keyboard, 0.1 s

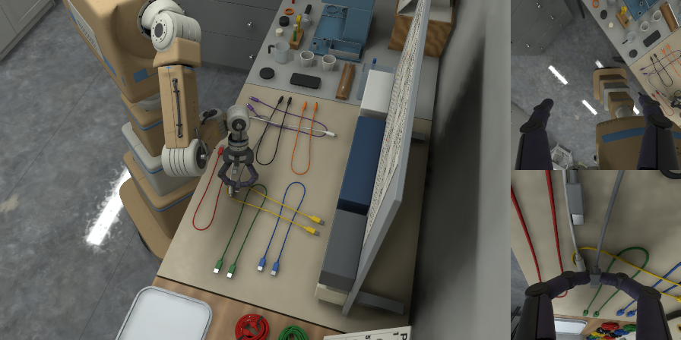R -84 1147 732, -4 93 -36, 100 0 -10, 10, tips 0 -15 129, 0 12 130. L -208 621 1437, 0 100 0, 58 0 -82, 126, tips 0 75 146, 0 -74 147. Base. Camera 1177, -2 82 57, 100 3 0

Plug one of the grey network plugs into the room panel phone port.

R> a3 s12 x10 thumb 0 2 -1 index 0 -2 -2
